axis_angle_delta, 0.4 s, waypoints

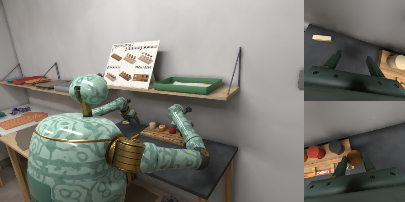R 646 -173 72, 55 0 -83, 0 -100 0, 45. L 666 279 63, 56 5 -83, 9 -100 0, 76. Base. Camera -309 -704 613, 74 61 -28, 61 -79 -9

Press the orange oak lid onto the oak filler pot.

right position: -1.2 6.4 0.6; rotation: 0.08 0.08 0.99 2.3; gripper: 3.5
left position: 1.0 6.3 -0.9; rotation: -0.02 0.03 1.00 3.6; gripper: 8.0
base: 0.0 0.0 0.0
